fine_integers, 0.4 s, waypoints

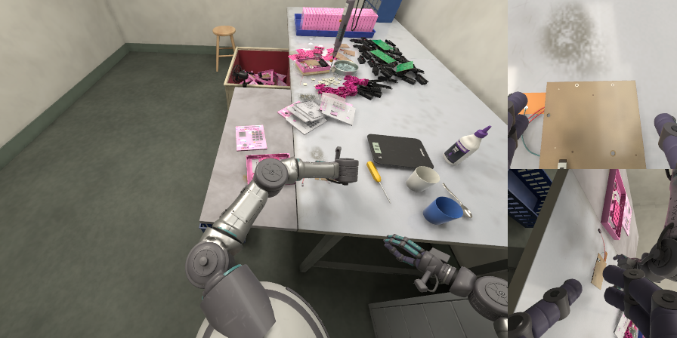R 380 -43 115, 0 91 -41, 0 41 91, 12, tips 0 -12 96, 8 12 97, -8 12 97. L 525 224 41, 49 46 -74, 62 -78 -7, 76, tips 0 44 97, 8 -43 97, -8 -44 97. Camera 29 57 611, 39 47 -79, 77 -64 0
38004,-4349,11454,8,-26358,-17059,1244,0,-1197,9606,760,1182,9725,-760,1172,9705,52536,22424,4122,-25465,-8514,-9406,7619,0,4388,9684,760,-4344,9713,-760,-4378,9711

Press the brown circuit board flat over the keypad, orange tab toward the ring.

37980,-4321,11467,12,-26361,-17055,1247,0,-1206,9638,760,1237,9728,-760,1117,9703,52535,22478,3721,-25461,-8551,-9358,7829,0,4522,9644,760,-4494,9677,-760,-4448,9669
